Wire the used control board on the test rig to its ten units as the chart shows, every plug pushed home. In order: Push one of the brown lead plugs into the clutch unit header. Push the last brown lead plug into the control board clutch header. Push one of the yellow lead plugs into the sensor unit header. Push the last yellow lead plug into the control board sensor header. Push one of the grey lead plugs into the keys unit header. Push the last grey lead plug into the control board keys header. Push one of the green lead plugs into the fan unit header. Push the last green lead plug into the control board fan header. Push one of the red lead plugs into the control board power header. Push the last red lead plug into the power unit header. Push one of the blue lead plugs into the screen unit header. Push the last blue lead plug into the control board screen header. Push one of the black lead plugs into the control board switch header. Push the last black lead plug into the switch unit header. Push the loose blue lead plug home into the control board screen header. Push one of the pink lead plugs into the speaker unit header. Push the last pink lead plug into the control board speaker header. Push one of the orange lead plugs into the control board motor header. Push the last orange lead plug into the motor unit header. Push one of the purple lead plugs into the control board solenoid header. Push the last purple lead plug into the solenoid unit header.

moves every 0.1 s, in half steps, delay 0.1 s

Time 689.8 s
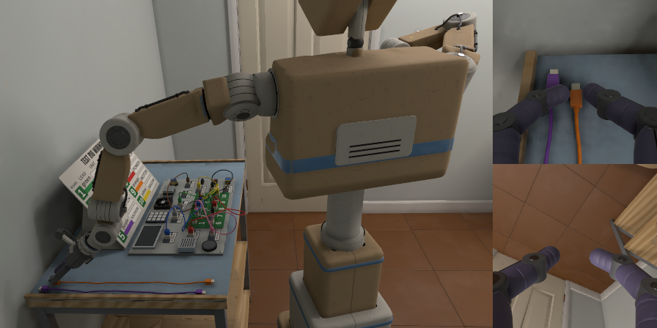C527 R610638568493598516410501455026t500479646i500521647e664550559 L357688456423564503503500600009t500514645i500489644e423588463

L503518499
L504514497
L503510499t500502501
hold
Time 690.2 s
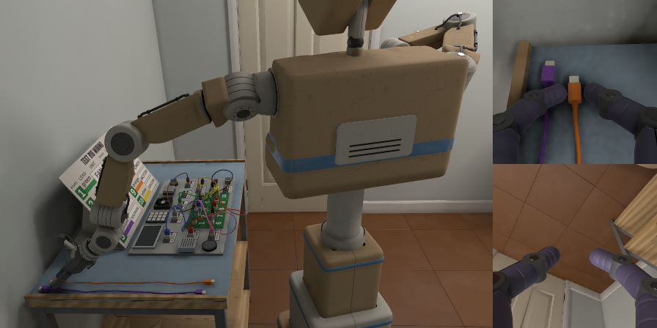C527 R610638568493598516410501455026t500479646i500521647e664550559 L356692456423564503504500600015t500516645i500484646e425591464

L503498499
hold
hold
Lt500496500i500504500
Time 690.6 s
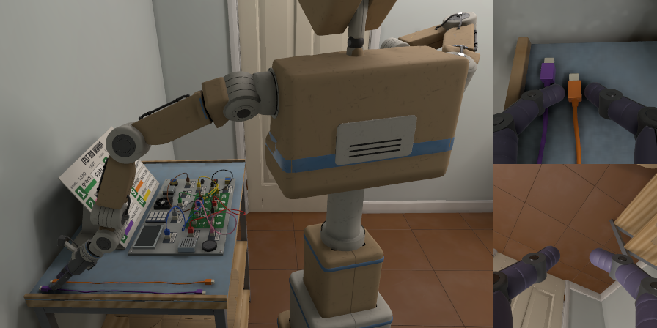C527 R610638568493598516410501455026t500479646i500521647e664550559 L357693456423564503504500600017t500517646i500483646e425592464

hold
Lt500495500
Lt500495500i500504500
Lt500495500i500504500
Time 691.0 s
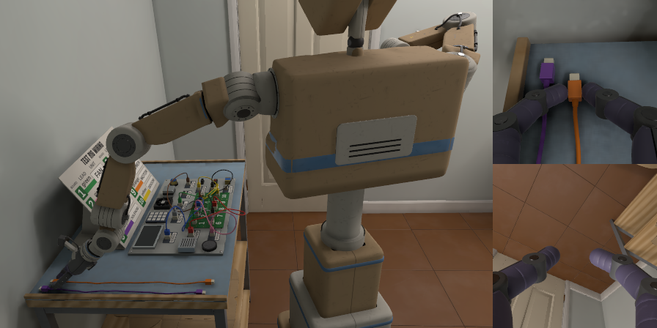C527 R610638569493598516410501455026t500479646i500521647e664550559 L357693457423564503504500600010t500514646i500487646e425592464

Lt500494498i500507498
Lt500483491i500524487
Lt500472483i500538474
Lt500472483i500539473
Lt500479488i500531481
L505486498t500485492i500523488
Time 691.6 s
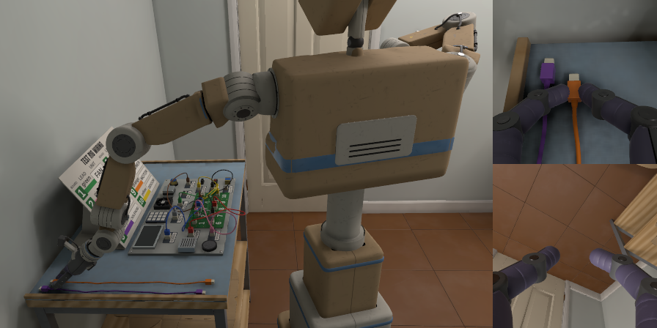C527 R610638568493598516411501455026t500479646i500521647e664550559 L357693456423564503504500600005t500511645i500489646e425592464

L508466497501498498500t500488494i500520490e488462474
L522448495500496496500e485432457
L542436496500492491500t500485493i500522489e489412446
L565432499501486485500t500482491i500526486e498400441
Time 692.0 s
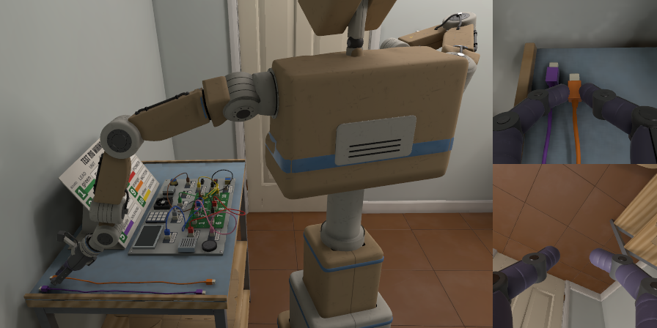C527 R610638569493598516410501455026t500479646i500521647e664550559 L359688456424565501502500600006t500512645i500489646e423584460

L586428497502480479500t500479489i500530482e508398433
L603430499504474473500t500476487i500534479e519406429
L612432499507470468500t500474484i500537475
L612442512509466464500t500471482i500540471
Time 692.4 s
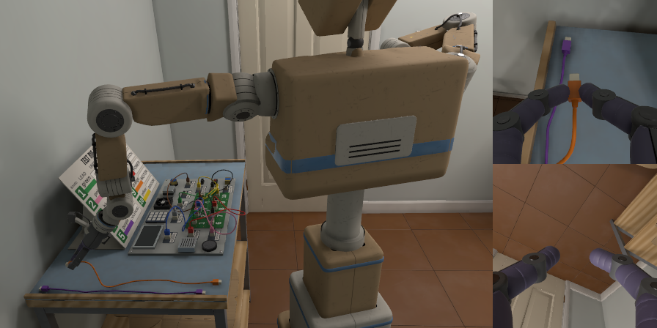C527 R610638568493598516410501455026t500479646i500521647e664550559 L375674456434575492488500599005t500511645i500489645e424564446

L611454537509462462500
L601468563510460461500
L588482585513458460500t500472483
L578492596517458461500
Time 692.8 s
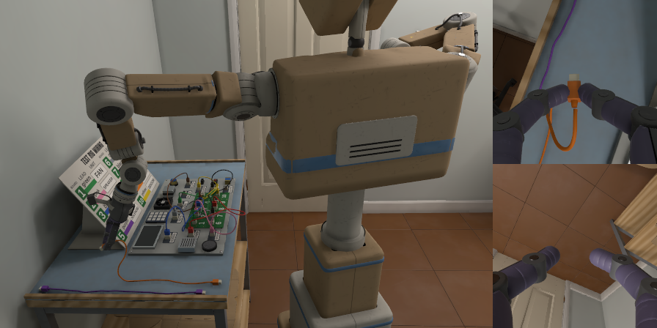C527 R610638569493598516410501455026t500479646i500521647e664550559 L400665465462592485460498592005t500510645i500489645e426558442

L576494599520456463500
L578496600523456462500
L578496600527456464500
L578498600532456467500
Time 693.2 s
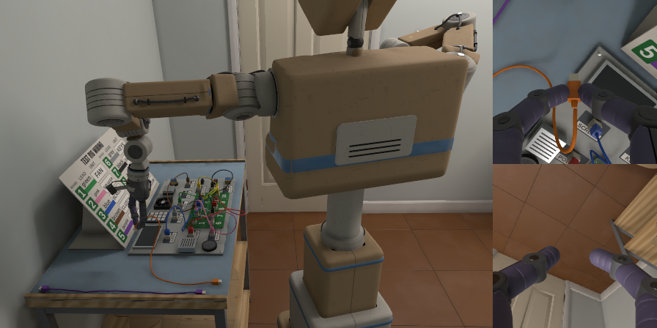C527 R610638569493598516411501455026t500479646i500521647e664550559 L414664484488599491437499578005t500510645i500489645e424562447

L578498600535456470500
L578498600536456473500
L578498600536458476500
L581498602537460478500
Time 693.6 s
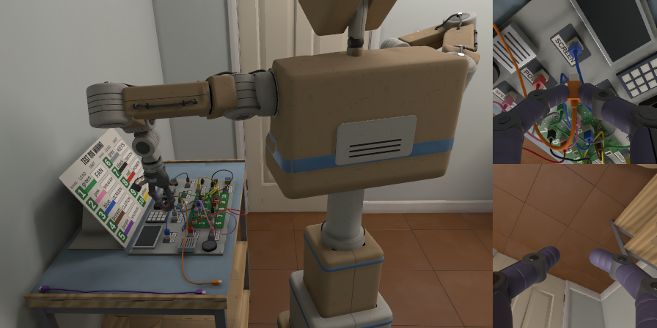C527 R610638568493598516410501455026t500479646i500521647e664550559 L431664506508599514416499554005t500510645i500489645e423565450

L583498603538460481500
L582498600537464484500
L581498599535466488500
L579506594530468493500
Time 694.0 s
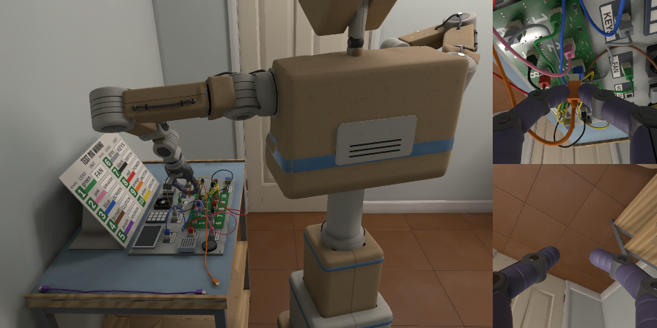C527 R610638569493598516410501455026t500479646i500521647e664550559 L449664530512589544404500527005t500510645i500489645e421572458

L571516586527472495500
L559532567522478495500e508562571
L541548544517484497500
L523552522512490499500
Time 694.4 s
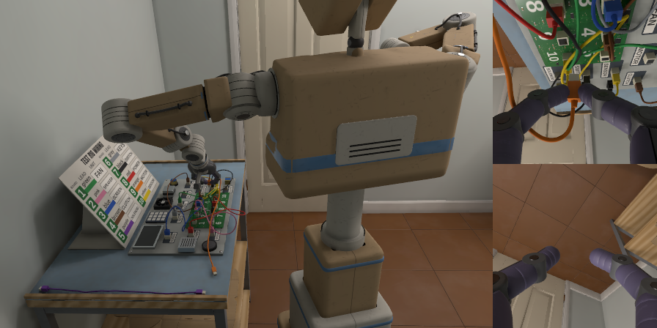C527 R610638569493598516411501455026t500479646i500521647e664550559 L461668546507581559401500511005t500510645i500489645e422581469

L513548506507494499500
L504532500
L503516499502498501500
Lt500476486i500535478
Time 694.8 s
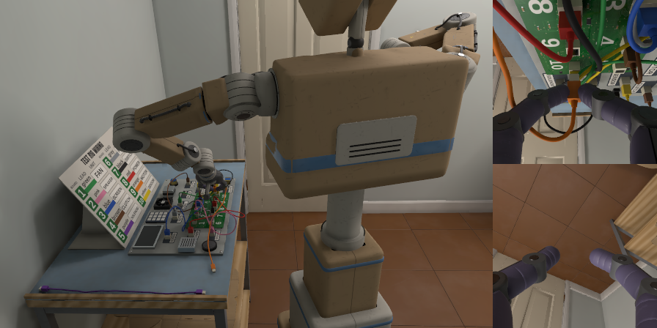C527 R610638568493598516411501455026t500479646i500521647e664550559 L463677550504577563400500506005t500510645i500489645e424589474

Lt500481491i500528485
Lt500487494i500520490
hold
hold
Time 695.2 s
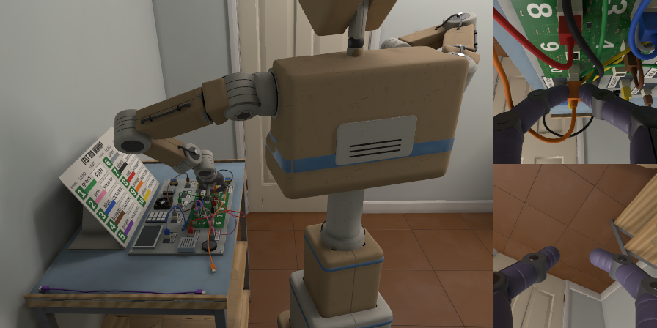C527 R610638569493598516410501455026t500479646i500521647e664550559 L463678550504577563400500506006t500511645i500489646e424590475

hold
L502498496
L502502496
L500506496503500499500
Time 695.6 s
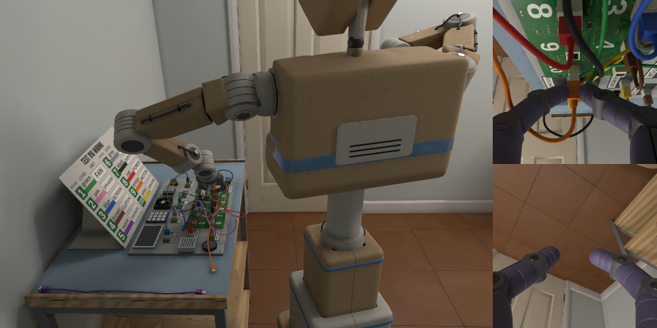C527 R610638569493598516410501455026t500479646i500521647e664550559 L463678550504577563400500506006t500511645i500488646e424590475

L500508496
L502508496503500499500
L504508497504500497500
L502510496
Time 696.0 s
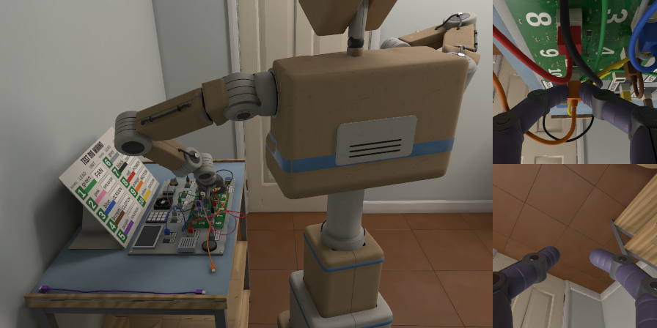C527 R610638569493598516411501455026t500479646i500521647e664550559 L463680549504576564400501506006t500511645i500488646e425591475

L502510496
L503510499
L503508499
L501508498
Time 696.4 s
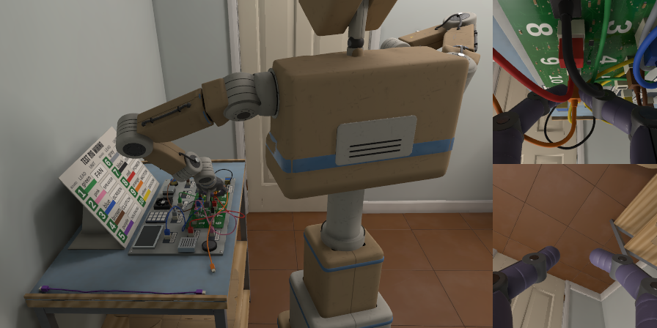C527 R610638569493598516410501455026t500479646i500521647e664550559 L463683549505576565400502506006t500511645i500488646e425593475

L501508498
L500512500t500485493i500523489
L502514501t500482491i500527486
L502516501t500479489i500531483
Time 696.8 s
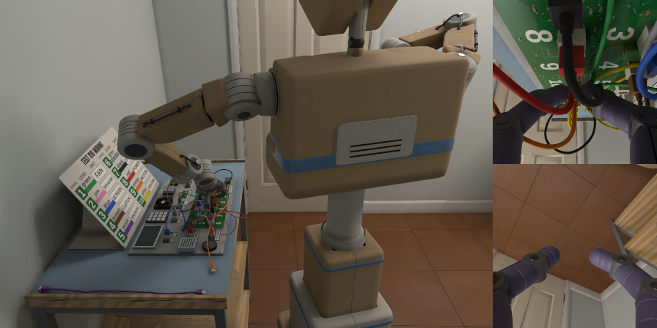C527 R610638568493598516410501455026t500479646i500521647e664550559 L463684549505575566400502506006t500511645i500488645e426594475

L500518500t500476487i500535479
L500520500t500474485i500538475
L501514498t500471482i500541471
hold
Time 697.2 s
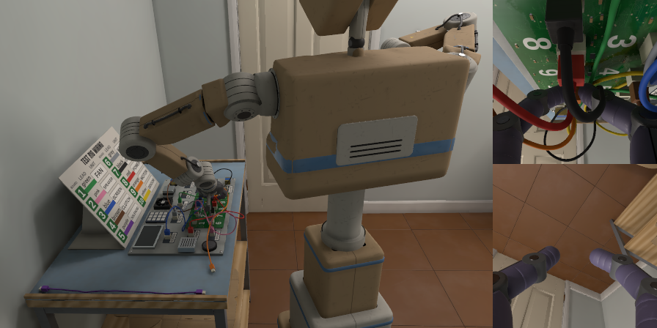C527 R610638568493598516411501455026t500479646i500521647e664550559 L463686549505575566400502505005t500510645i500489645e426595476

L501510498
L502504496
L502500496
L502498496
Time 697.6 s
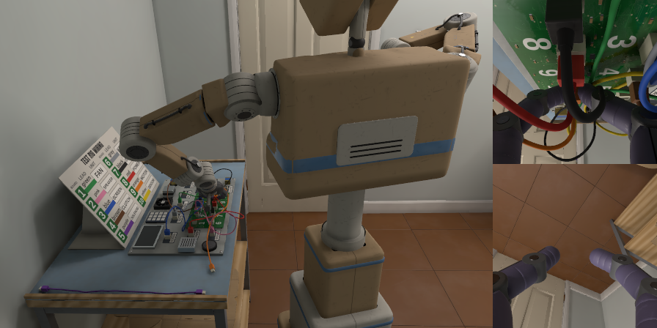C527 R610639569493598516411501455026t500479646i500521647e664550559 L463686549505575566400502505005t500510644i500489645e426595476

L502498496
L502498496
hold
hold
